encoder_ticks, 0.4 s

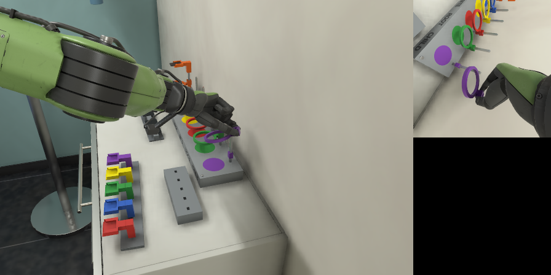R joints -27 73 92 -55 25, 365 -685 173, -20 -84 -50, 98 -15 -14, 5, tips 15 33 124, 16 61 125, 7 45 62, -11 43 56. Torso joints 872. Base. Camera -338 -652 602, 84 4 -54, 5 -100 0
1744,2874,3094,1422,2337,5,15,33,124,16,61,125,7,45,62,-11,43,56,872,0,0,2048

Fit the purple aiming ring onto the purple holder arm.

1685,2962,3058,1649,2361,0,16,44,121,18,50,122,7,45,62,-11,43,55,872,0,0,2048
